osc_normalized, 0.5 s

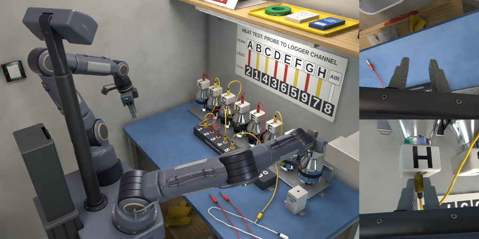R 777 -326 226, 81 24 -54, -29 96 -1, 13. L 287 271 263, 16 -8 -98, 44 90 0, 31. Base. Camera -215 -931 1030, 44 72 -54, 83 -55 -5

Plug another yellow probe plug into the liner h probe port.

[-0.065, -0.025, 0.134, 0.007, -0.048, -0.008, 0.58, 0.118, -0.267, -0.144, 0.170, 0.335, -0.002, 0.43, 0.000, 0.000, 0.000]
